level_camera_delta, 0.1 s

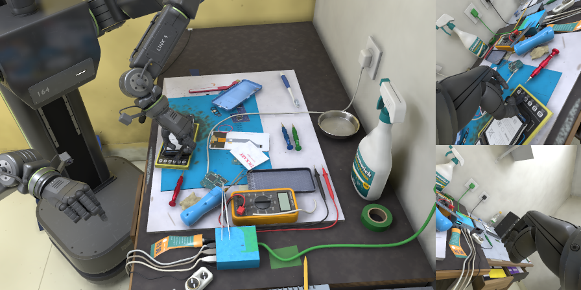R -251 591 423, 60 72 -36, 62 -70 -36, 0, tips 17 37 68, 15 38 104, 5 36 62, -8 34 55, -19 33 50. L -128 664 674, 0 100 -1, -93 1 37, 12, tips 14 -22 91, 14 -57 92, 5 -36 63, -8 -34 56, -18 -33 50. Camera 707, -3 69 72, 100 5 0

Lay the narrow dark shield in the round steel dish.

R500500500t500500500i499502501m500500500r500500500l500500500 L497499500501474500501t500500500i499500500m500500499r500500500l500500500
